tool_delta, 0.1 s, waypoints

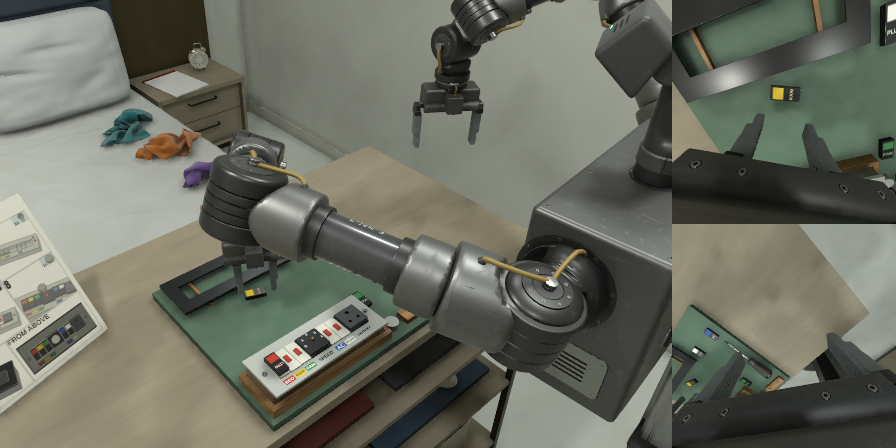R 231 597 1134, 0 100 0, 99 0 12, 110. L -151 776 873, 1 100 -1, 98 0 19, 52. Base. Camera 848, 0 59 81, 100 0 0

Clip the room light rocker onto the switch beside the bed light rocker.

R500500500500500499500 L528497512501501483500 B501500500
